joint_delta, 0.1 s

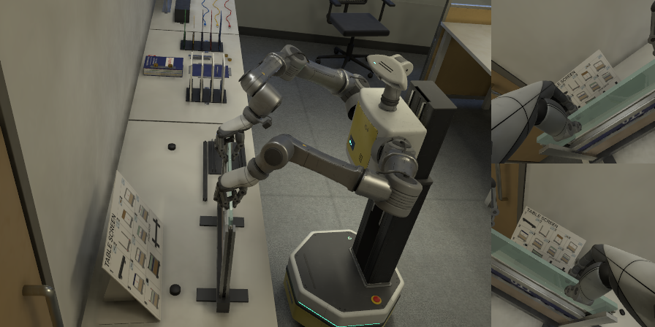R joints 120 15 -83 49 -92 78 -110, 672 203 368, 1 10 -99, 99 -11 -1, 3, tips 17 40 134, 25 59 135, 7 59 135, -11 46 60. L joints 100 85 -82 96 94 -64 29, 696 427 368, 0 -2 -100, -99 10 0, 3, tips 17 -41 134, 25 -60 135, 8 -60 135, -11 -46 60. Torso joints 606. Base. Camera 894 1442 1317, -17 -77 -61, -98 15 9

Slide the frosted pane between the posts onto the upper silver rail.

R483501488531485482530497t494518493i498491497m498491496r500499501 L481511477530480545520497t500483493i498510496m499510495r500500500 T501 B500500500
